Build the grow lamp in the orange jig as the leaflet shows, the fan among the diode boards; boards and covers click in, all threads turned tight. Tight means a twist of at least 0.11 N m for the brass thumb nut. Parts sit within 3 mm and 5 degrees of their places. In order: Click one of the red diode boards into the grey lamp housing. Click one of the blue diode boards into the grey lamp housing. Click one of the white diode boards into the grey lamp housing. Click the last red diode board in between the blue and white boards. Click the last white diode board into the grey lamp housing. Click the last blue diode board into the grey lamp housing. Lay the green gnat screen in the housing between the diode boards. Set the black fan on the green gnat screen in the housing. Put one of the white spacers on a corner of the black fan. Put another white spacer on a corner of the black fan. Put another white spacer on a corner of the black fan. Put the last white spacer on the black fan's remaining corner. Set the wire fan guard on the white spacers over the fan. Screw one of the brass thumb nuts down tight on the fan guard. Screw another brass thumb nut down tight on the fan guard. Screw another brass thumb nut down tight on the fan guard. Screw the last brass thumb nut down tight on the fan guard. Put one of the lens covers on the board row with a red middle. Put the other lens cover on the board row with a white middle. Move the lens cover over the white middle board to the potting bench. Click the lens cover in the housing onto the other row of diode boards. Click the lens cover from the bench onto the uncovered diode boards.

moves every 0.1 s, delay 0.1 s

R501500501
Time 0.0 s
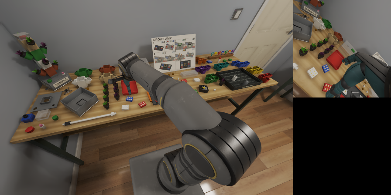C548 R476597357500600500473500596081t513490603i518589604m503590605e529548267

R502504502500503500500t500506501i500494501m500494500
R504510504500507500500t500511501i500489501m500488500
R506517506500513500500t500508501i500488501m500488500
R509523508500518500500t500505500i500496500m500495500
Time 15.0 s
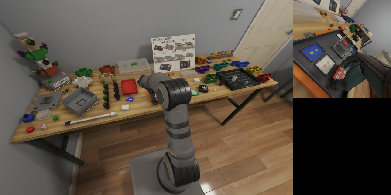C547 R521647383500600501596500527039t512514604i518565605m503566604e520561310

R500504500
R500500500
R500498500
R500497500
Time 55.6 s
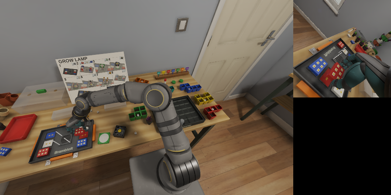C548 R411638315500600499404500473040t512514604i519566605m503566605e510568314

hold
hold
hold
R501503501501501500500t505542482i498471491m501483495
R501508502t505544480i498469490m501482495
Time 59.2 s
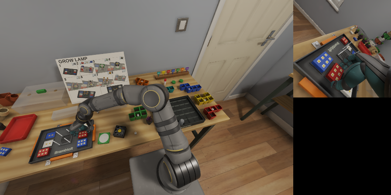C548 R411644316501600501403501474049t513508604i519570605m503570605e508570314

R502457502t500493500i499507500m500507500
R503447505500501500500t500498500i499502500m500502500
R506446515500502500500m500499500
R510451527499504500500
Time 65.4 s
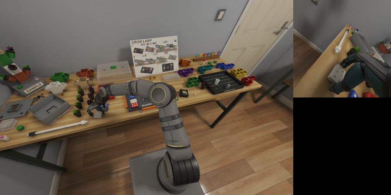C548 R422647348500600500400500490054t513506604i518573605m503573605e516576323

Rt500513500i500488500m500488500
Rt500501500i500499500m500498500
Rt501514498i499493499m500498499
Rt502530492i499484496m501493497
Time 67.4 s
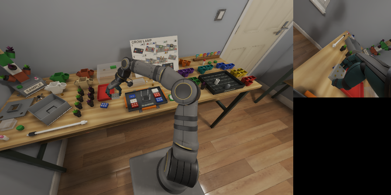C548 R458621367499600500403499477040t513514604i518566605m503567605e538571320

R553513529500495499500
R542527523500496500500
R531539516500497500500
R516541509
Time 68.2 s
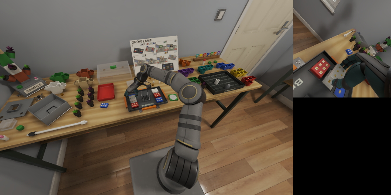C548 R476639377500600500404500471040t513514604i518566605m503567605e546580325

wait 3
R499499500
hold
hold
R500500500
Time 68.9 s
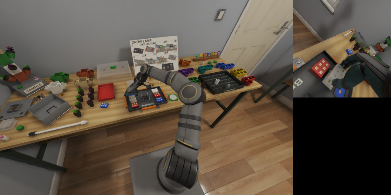C548 R476639377500600500404500471040t513514604i518566605m503567605e546580325

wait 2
R502501502499500499500t505544480i499470490m501483495
R504503504499499498500t505545479i499469490
R503505504
R502506502i501468490
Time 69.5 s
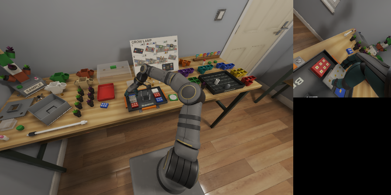C548 R476640378501600499404501471039t513515604i516567605m503567605e545581326

R501509500
R501511500
R500511500t506544479i496471490
R500508500t507541482i495474492m498484496
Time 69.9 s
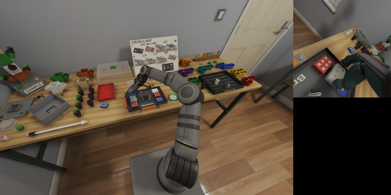C548 R477643378502600499405501470039t511514604i522565605m505567605e545582327

R500506500t507538485i496476493m498485496
R501504500t506536487i498477494m499486497
R501503500t505535487m500487497
R500502500i499478494
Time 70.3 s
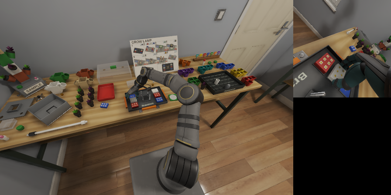C548 R477646378502600499405501470040t513514605i518566605m503567605e545583327

R500505500t504534488
R500509500t504536487i500476494
R500514500t505543481i499470491m501484496
R501518500499500500500t505545479m501483496
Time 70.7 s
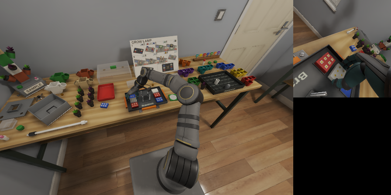C548 R476647378501600500404501470040t514514604i518566605m503566605e545583328

Ri499469490m501483495
R501516500
Rt505545479
hold
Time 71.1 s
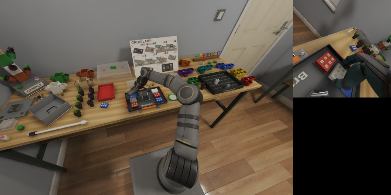C548 R476647379500600499404500471039t514514604i519565605m504566604e545584328

hold
R501510499
R501505499
R501501500
R501498500
hold
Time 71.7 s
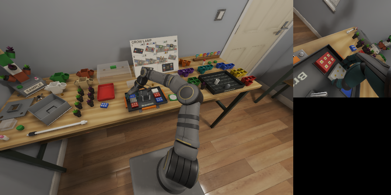C548 R476646378501600499404501471039t514514604i519566605m504566605e545583327

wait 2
Rt501526493i498484497m500491498
Rt500499500i500499500m500499500
Ri500501500m500501500
R500499500t500499500i501501500m500501500
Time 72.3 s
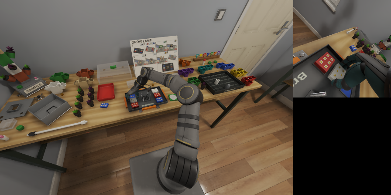C548 R477646378501600499404501471043t514511605i519567605m504567605e545583327

Rt500499500i501502500m500502500
R501496500t500498500i500502500m500503500
R501485500t500491499i499509500m500509500
R500471500t499490499i499510500m500510500
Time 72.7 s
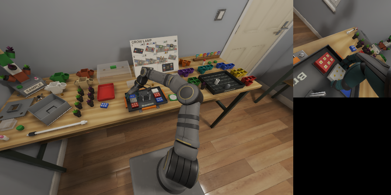C548 R477645378501600499404501470049t514509604i519570605m504571605e545582327

R495456499500501500500t499493500i499508500m499507500
R489448497500503500500i499502500m499501500e493484492
R476452494500506500500t499500500i499498500
R462463491500509500500t500501500
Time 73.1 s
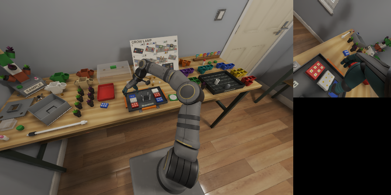C548 R474630377501600499404501473063t513502604i518578605m503577605e543578325

R449478488501512500500
R443490487501514501500
R440497486501514501500
R440500487501514501500
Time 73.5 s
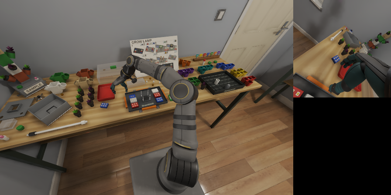C548 R453622373501600499401501490061t513502604i518576605m503576605e533573322

R440501487501514501500
R444503487501514501500
R454508489501512501500
R466512492501508501500
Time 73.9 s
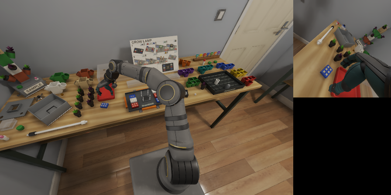C548 R432623368501600500400501507061t513502604i518576605m503576605e520572321

R482510496
R493505499500502500500
R500501501500501500500
hold
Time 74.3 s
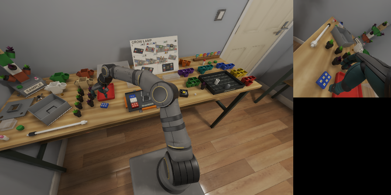C548 R428626367501600500401501511061t513502604i518576605m503576605e517573321

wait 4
R501500500
hold
hold
hold
R501510500
R500521501
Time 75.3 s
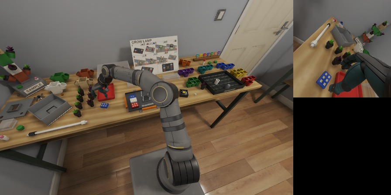C548 R428627367500600500401500511061t513502604i518576605m503576605e517573321

R500533501
R499538501
R499537500500500501500
R500531500
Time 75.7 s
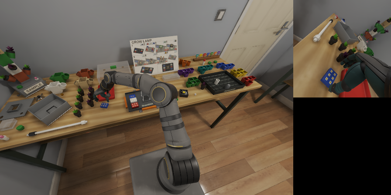C548 R427640367500600500401500511061t513502604i518576605m503576605e517577323

R500522500
R501515500
R501508500
R501503501
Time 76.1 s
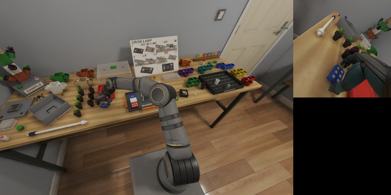C548 R427647367500600500401500511061t513502604i518576605m503576605e516579325

hold
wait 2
R500500500t500504500i500497500m500497500
R500501500500501500500t500510500i500491500m500492500
Rt500513500i500488500m500488500
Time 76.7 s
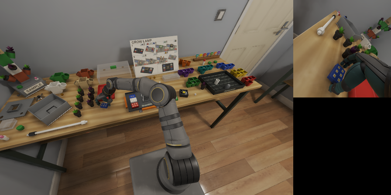C548 R427647367500600500401500511060t513503604i518575605m503576605e516579325

Rt500513500i500488500m500488500
Rt500503500i500498500m500499500
Rt501517498i499491499m500497499
Rt503532491i499481495m500493497
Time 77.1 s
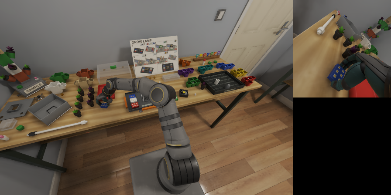C548 R427647367500600500401500512043t513511605i518566606m503567606e516579325

Rt504539486i499475493m501488496
hold
R500497500t504539485i500472491m501485496
R500484500
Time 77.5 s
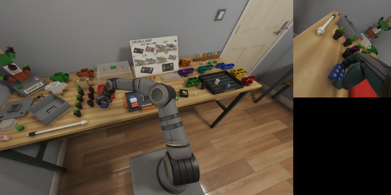C548 R427647367500600500401500512040t513514604i517566605m504567605e516579325

R501468500t503538485
R504452502500499500500i498473492
R509444504500498500500
R521446510499495500500e513492497
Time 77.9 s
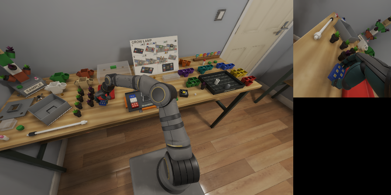C548 R427635368500600500401500511040t512514605i518566605m504566605e517574322

R536456517499491500500
R549474524499488500500
R555488528500486500500
R558497529500486500500
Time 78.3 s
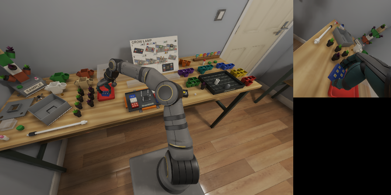C548 R441621374500600500400500500040t512514605i516566605m504566605e525575324

R559500529500485499500
R559505528499485499500
R556511527499486499500
R545527522500489500500
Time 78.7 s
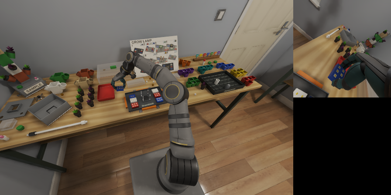C548 R462622384500600500402500481040t512514605i516566605m504566605e530582328

R533540516500492500500
R518543509
R508536504
R502521501
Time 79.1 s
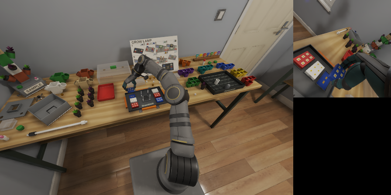C548 R473635390500600499404500472040t512514605i516566605m504566605e534589331

R501509499
hold
hold
hold
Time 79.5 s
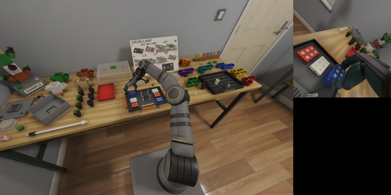C548 R473639390500600499404500472040t512514605i516566605m504566605e534589332

R500504499500500499500t505542481i501470490m500485496
R500509498t506545480i500469490m500484496
R500512498500499499500t506545479i499469489m500483496
R500512499
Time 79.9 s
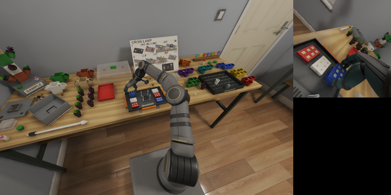C548 R473642389501600499404501472039t513514605i515566605m503566605e535589332

R500511500
R500509500i504468489m501485496
R500506500
R500504500t501544480
